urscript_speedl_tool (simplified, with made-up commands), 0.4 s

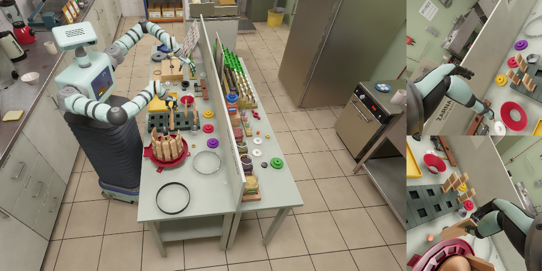R -195 960 1095, -8 99 -12, 88 12 46, 6, tips 13 29 104, 18 48 105, 3 48 105. L -109 878 1390, 0 100 0, -97 0 24, 81, tips 13 10 103, 18 -89 104, 3 -90 105. Base. Camera 1221, 0 74 67, 100 0 0

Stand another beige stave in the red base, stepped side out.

right: speedl(in_tool([-0.203, 0.025, 0.027, 0.06, -0.11, -0.29]), a=5)
right: rq_move(255)
right: set_thumb([0.000, 0.000, 0.000])
right: set_index([0.000, 0.000, 0.000])
right: set_middle([0.000, 0.000, 0.000])
left: speedl(in_tool([0.000, 0.000, 0.000, 0.00, 0.00, 0.00]), a=5)
left: rq_move(0)
left: set_thumb([0.000, 0.000, 0.000])
left: set_index([0.000, 0.000, 0.000])
left: set_middle([0.000, 0.000, 0.000])
set_base([0.000, 0.000, 0.000])
